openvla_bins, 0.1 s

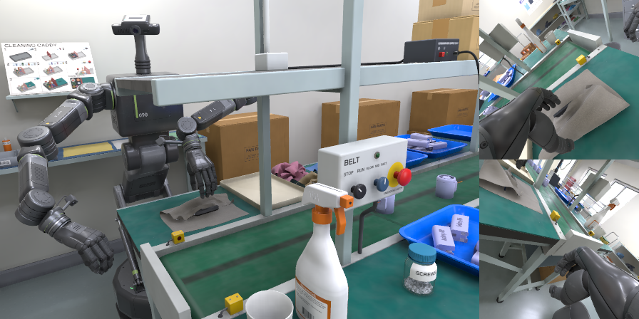R -368 281 872, 25 94 23, 95 -20 -24, 26, tips 15 26 125, 21 67 125, 4 67 125, -13 68 121, -28 69 109. L -138 105 1114, 6 96 26, -48 -20 85, 75, tips 15 -2 124, 21 -92 125, 4 -92 125, -13 -93 121, -28 -94 108. Base. Camera 461, -5 -96 -27

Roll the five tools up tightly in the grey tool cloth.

128 128 128 128 128 128 68 128 128 128 128 128 128 128 128 128 128 128 128 128 128 128 128 129 128 128 127 128 255 128 131 127 128 125 128 128 124 128 128 125 128 128 126 127 128 128 128
